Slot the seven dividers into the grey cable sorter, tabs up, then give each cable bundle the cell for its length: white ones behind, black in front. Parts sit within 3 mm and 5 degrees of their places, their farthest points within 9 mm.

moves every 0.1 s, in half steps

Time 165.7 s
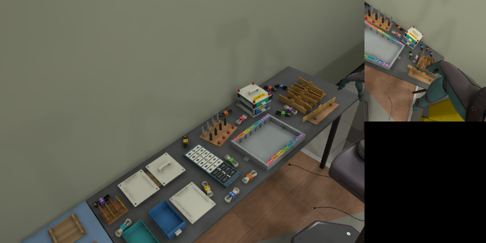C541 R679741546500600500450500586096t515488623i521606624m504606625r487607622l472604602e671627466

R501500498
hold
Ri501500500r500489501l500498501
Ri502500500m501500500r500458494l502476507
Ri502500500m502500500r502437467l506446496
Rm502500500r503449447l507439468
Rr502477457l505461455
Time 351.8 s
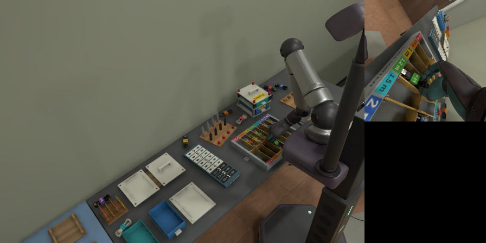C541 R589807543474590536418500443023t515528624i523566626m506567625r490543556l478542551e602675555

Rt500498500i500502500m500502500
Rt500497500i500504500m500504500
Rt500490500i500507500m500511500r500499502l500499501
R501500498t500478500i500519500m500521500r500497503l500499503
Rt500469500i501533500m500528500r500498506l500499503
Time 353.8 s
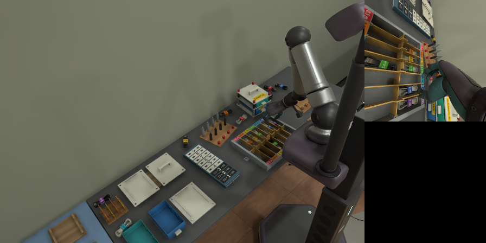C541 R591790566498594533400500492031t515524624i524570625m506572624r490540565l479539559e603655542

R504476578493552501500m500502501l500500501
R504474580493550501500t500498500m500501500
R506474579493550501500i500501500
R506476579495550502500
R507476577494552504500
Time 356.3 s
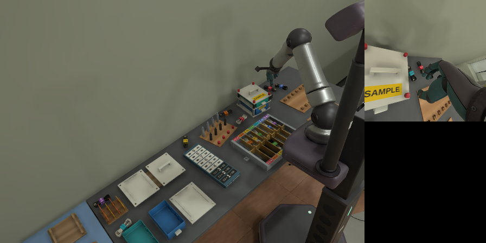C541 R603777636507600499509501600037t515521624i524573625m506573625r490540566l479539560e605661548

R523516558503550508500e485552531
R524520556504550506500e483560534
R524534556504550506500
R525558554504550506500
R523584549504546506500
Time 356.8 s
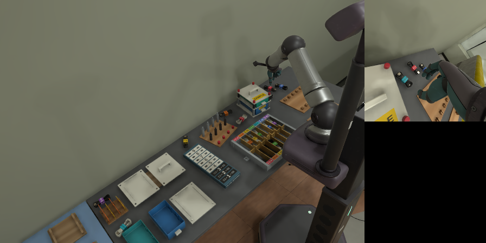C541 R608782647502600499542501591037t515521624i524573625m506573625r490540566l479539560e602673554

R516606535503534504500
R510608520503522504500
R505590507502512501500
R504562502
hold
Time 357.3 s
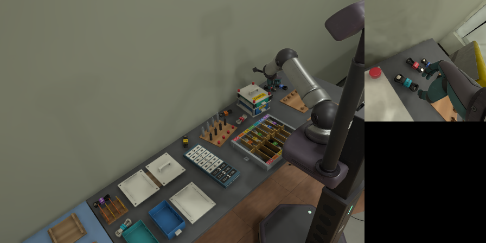C541 R610801652500600499556501583037t515521624i524573625m506573625r490540566l479539560e599691560

R501514498
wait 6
R499498497
hold
hold
R500512496
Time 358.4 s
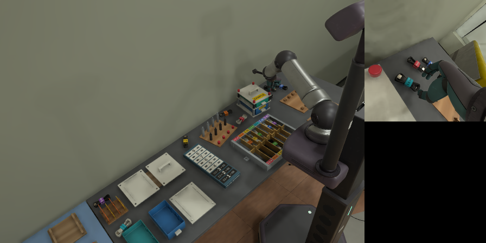C541 R610803652500600500556500583037t515521624i524573625m506573625r490540566l479539560e599693561

R500528496502498501500
R500548496
R502558496
R501554498
R499544497
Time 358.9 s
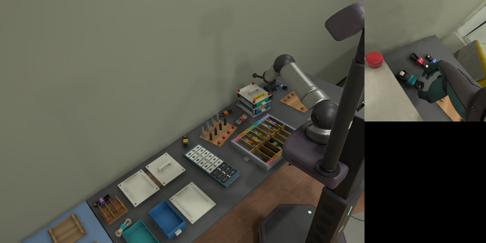C541 R610811652500600500556500583037t515521624i524573625m506573625r490540566l479539560e598700562

R499528497
hold
hold
hold
hold
Rt500506500i500495500m500494500
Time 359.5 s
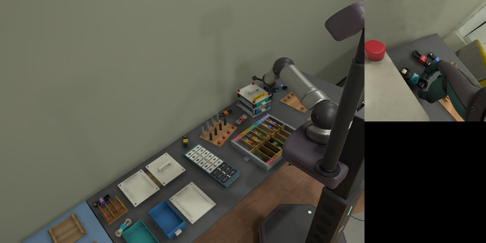C541 R610815652500600500556500583037t515521624i524573625m506573625r490540566l479539560e598703562

Rt500512500i500489500m500488500
Rt500508500i500491500m500492500
Rt500506499i500498499m500498499r500500499l500500499
Rt501516495i499495498m500495497r500500497l500500497
Rt503526490i498490496m500490495l501500497
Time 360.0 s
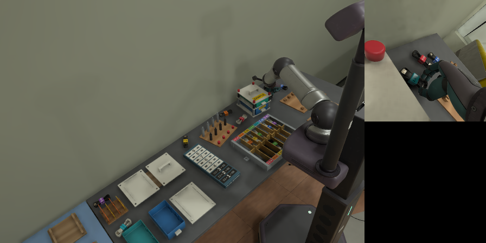C541 R610815652500600500556500583024t515528624i524567625m506567625r490540565l478539559e598703562

R501494498t503525491i498488496m500488495r500500497
R501478498t503525491i498485496m499486495r500500497l501501498
R501456498m499486494l501501498
R501422498r500500497l500500498e510436494
R500392496m500487495r500500497l500500498
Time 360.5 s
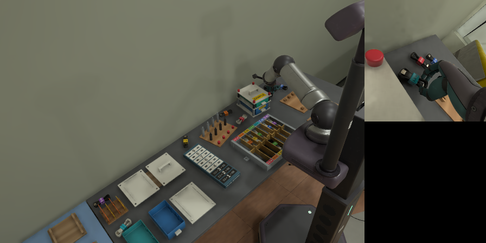C541 R610810652500600500556500583022t515529624i524566625m506566625r490540561l479540555e598698561

R502368487499500497500
R502358472r500501497l500501498
R503362448497504496500
R504374424496506494500
R506400396494508490500r500501499l500501499
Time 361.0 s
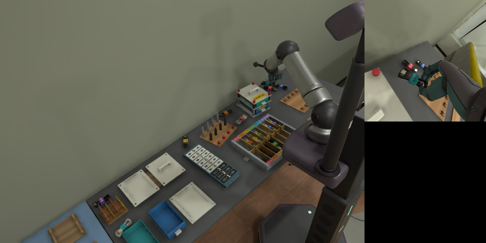C541 R610785646502600500557499582022t515529624i524566625m506566625r490541557l479541552e597675554

R508424375492510489500e463398424
R507448359490510488500e456412421
R506462351491512487500r499501499l500500499e452424421
R504476346491512487500
R502488345489512486500
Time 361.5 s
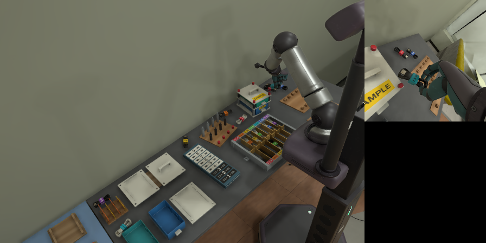C541 R612773620509599494562499578022t515529624i524566625m506566625r490542556l478542551e588657539

R499502346489512486500
R498512348489514486500
R496520349489514486500
R493526350489514486500
R491528349487514485500e450498447
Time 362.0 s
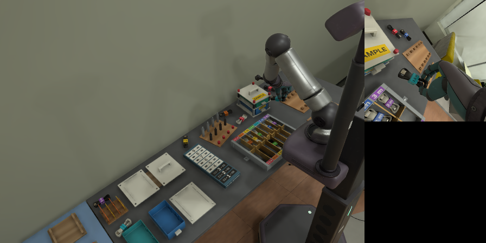C541 R611775590517598486569498573022t515529624i524566625m506566625r490542556l478542551e576652525

R489532350487514485500e455502451
R485532353486514487500e457504455
R481532353485514486500e458508458
R478534354485514486500e458512462
R476538357485514486500
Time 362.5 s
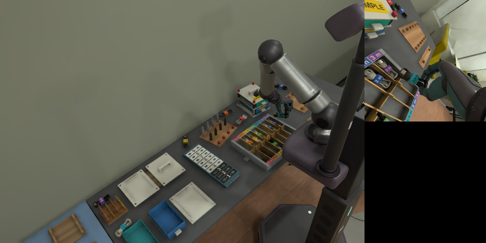C541 R608782561525594476575497566022t515529624i524566625m506566625r490542556l478542551e567653516

R478550371486514487500
R481564393487512489500
R488566428
R495558460
R500536482
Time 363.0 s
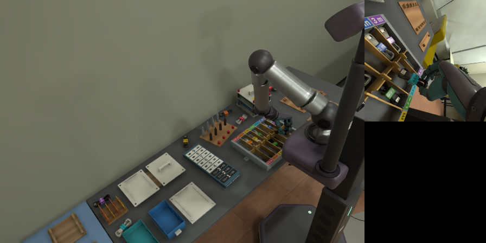C541 R604793541529590468579496561022t515529624i524566625m506566625r490542556l478542551e558662514

hold
R504506497
hold
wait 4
R504500502
hold
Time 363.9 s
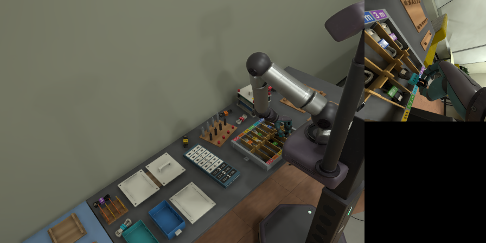C541 R604795540529590467579497561022t515529624i524566625m506566625r490542556l478542551e556665514

hold
hold
hold
R502508501500502500500
R504520502501504498500
R504530502
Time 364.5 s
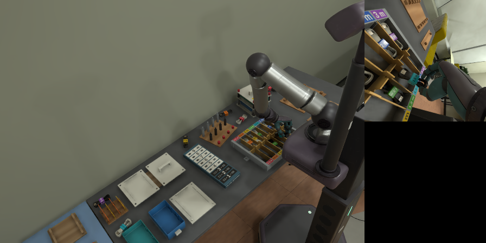C541 R604797541529590467580496560022t515529624i524566625m506566625r490542556l478542551e556666515

R504536502
R503538499
R503538499
R503536499
R503530499
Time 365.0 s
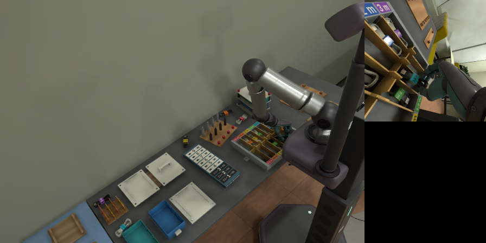C541 R604804541530590467580496560022t515529624i524566625m506566625r490542556l478542551e552674517

R503520499
hold
hold
hold
hold
R502502501t501513496i499493498m500494498
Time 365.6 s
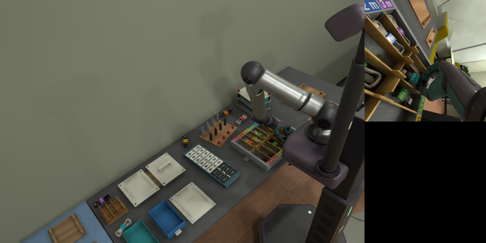C541 R605806541529590467580496560022t515529624i524566625m506566625r490542556l478542551e551676518

Rt501500500i500499500m500499500
Rt500498500i500502500m500502500
Rt500497500i500505500m500504500
Rt500490500i500511500m500511500r500499502l500499501
R503500499t500476499i500522500m500517500r501497503l501497503
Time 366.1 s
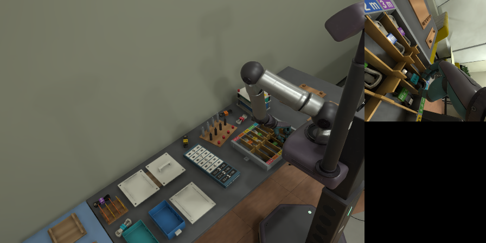C541 R604807541529590467580496560032t515524624i523571625m506571625r490542556l478541551e551677518

Rt500469500i500534499m500530500r500498506l501498505
Rt500472499i500526499m500526500r500499504
Ri500513499m500520499r500500503
R503490499501500503500t500511500i500487500m500489499r500500505l500500504e508486502
R503470499505500504500t500514501i500486501m500489500e513466491
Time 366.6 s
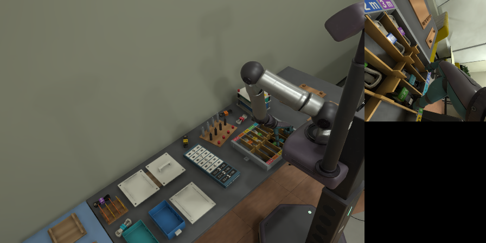C541 R604807541529590467580496560093t515493624i524600626m506601625r490540563l478539557e551676518

R493448510506494505500t500512500i500489500m500488500
R473434533508484506500t500509500i500489500m500488500
R451432560509472509500t500510500i500489500m500488500
R434440581510462512500t500511500i500489500m500488500
R423452594510456512500t500509500i500496500m500495500
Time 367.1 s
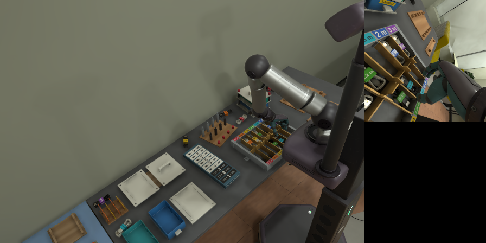C541 R598796548528593475573497569051t515513625i524579626m506579625r490540566l478539559e555665512

R419458598509452513500t500508500i500495500m500495500e510470476
R417462602509450513500t500502500i500495500m500496500e510476485
R417462602508450515500t500499500i500499500m500499500
R419464603508450515500t501506499i500496499m500496499r500500499
R419464603506452516500t500502500i500499500m500499500r500501500
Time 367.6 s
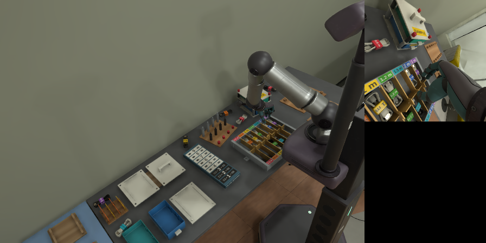C541 R582788569525596489547498588040t515519625i524574625m506574625r490540566l478539559e557660508

R419464603506452516500t500507499i500496499m500496499r500500499
R418468605506452516500t500499500i500501500m500501500r500500501
R420478606505450518500i500501500
R420494606503450517500
R421512604501450516500
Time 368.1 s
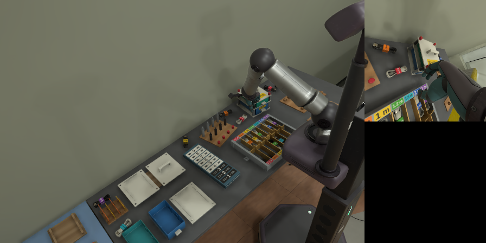C541 R565783590517599498516499599037t515521624i524573625m506573625r490540566l478539559e560659513

R421530604501452516500
R420544606498452517500
R420554606498452517500
R421560602497452516500
R426566597497454516500
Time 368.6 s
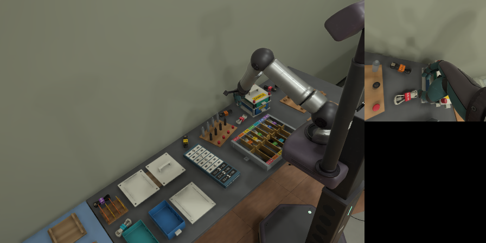C541 R548792610507600501483500598037t515521624i524573625m506573625r490540567l478539559e565670531

R440564582497462514500
R460554559498474513500
R479540534
R490526515
hold
